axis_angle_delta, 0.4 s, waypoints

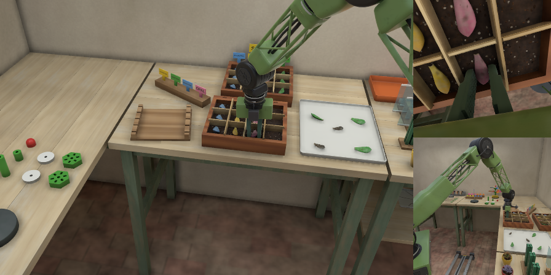R 867 184 35, -4 -5 -100, -58 -81 6, 22. Base. Camera -31 787 831, 72 -35 -60, -43 -90 1

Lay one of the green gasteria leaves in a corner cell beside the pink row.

position: 0.0 -0.1 0.1; gripper: 2.9
base: 0.0 0.0 0.0
